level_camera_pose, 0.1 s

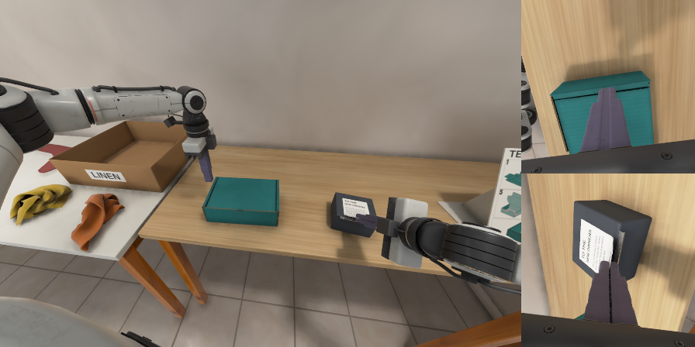R 291 409 315, -3 68 73, -20 71 -67, 0. L -181 383 471, 0 100 0, 8 0 100, 0. Base. Camera 508, 0 61 79, 100 0 0
R573602329497568573480571433000 L455596368500600500508500600000 B500500500

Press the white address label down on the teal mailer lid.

R573602329497568574480572433000
